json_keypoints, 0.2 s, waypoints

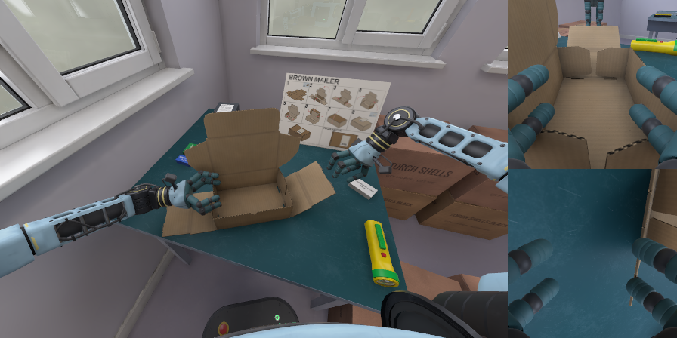R 452 -354 98, -1 50 -86, -2 86 51, 57, tips 19 -37 119, 19 37 119, -19 37 119, -19 -36 119. L 451 51 105, 2 -100 -1, -100 -2 0, 67, tips 19 42 126, 19 -42 127, -19 -42 127, -19 41 127. Base. Head -9 47. Camera 127 -14 533, 67 -11 -73, -16 -99 0
{"right": {"points": [454.2, -414.2, 201.6, 453.0, -386.8, 78.5, 451.8, -320.3, 117.5], "thumb": [18.6, -36.6, 118.8], "index": [18.6, 36.8, 118.8], "middle": [-18.6, 36.7, 118.9], "ring": [-18.6, -36.3, 118.9]}, "left": {"points": [448.6, 170.8, 105.7, 407.1, 50.1, 104.5, 494.1, 51.5, 104.8], "thumb": [18.6, 41.7, 126.5], "index": [18.6, -41.5, 126.7], "middle": [-18.6, -41.7, 126.9], "ring": [-18.6, 41.4, 126.6]}, "base": [0.0, 0.0, 0.000], "head": [-0.157, 0.825]}

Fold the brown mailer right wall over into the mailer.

{"right": {"points": [453.8, -373.3, 179.1, 452.7, -338.0, 58.2, 451.5, -274.7, 100.8], "thumb": [18.6, -36.5, 118.8], "index": [18.6, 36.2, 119.0], "middle": [-18.6, 36.9, 119.0], "ring": [-18.6, -36.3, 119.0]}, "left": {"points": [449.8, 172.2, 94.4, 408.0, 51.5, 95.7, 495.8, 53.0, 93.3], "thumb": [18.6, 41.7, 127.3], "index": [18.6, -41.6, 127.6], "middle": [-18.6, -45.8, 126.8], "ring": [-18.6, 43.4, 126.9]}, "base": [-0.2, 0.0, 0.000], "head": [-0.165, 0.830]}
